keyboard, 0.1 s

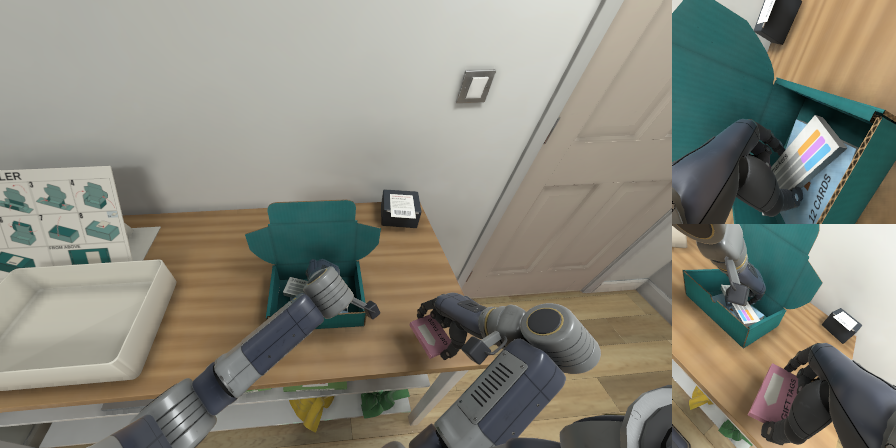R 200 559 256, -21 98 -3, -36 -5 93, 49, tips 15 3 124, 15 89 126, 6 45 63, -10 43 56, -22 42 51. L -46 616 392, -37 92 10, -26 0 -96, 29, tips 16 -15 124, 15 -74 125, 6 -45 62, -10 -43 56, -22 -41 51. Base. Camera 653, 0 69 72, 100 0 0

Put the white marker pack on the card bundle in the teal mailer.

R> x15 L> z2 thumb -1 4 0 index 0 -5 0
